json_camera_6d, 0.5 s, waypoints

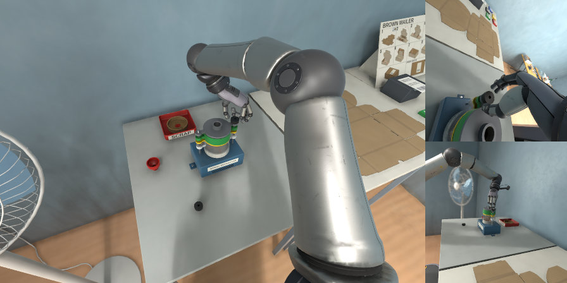R 69 -75 609, 0 67 74, 97 17 -16, 34, tips 12 16 104, 20 63 105, 5 63 106, -8 34 55. Base. Head -22 48. Camera 581, 0 -67 -74
{"arm": {"position": [0.069, -0.075, 0.609], "rotation": [0.239, -0.721, 0.651, 0.971, 0.175, -0.163], "gripper": 0.034, "thumb": [0.012, 0.016, 0.104], "index": [0.020, 0.063, 0.105], "middle": [0.005, 0.063, 0.106], "ring": [-0.008, 0.034, 0.055]}, "base": [0.000, 0.000, 0.000], "head": [-0.390, 0.832]}

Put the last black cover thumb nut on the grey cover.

{"arm": {"position": [0.046, -0.056, 0.565], "rotation": [-0.520, -0.633, 0.574, 0.854, -0.388, 0.346], "gripper": 0.034, "thumb": [0.012, 0.016, 0.104], "index": [0.020, 0.062, 0.105], "middle": [0.006, 0.063, 0.106], "ring": [-0.009, 0.034, 0.055]}, "base": [0.000, 0.000, 0.000], "head": [-0.388, 0.832]}
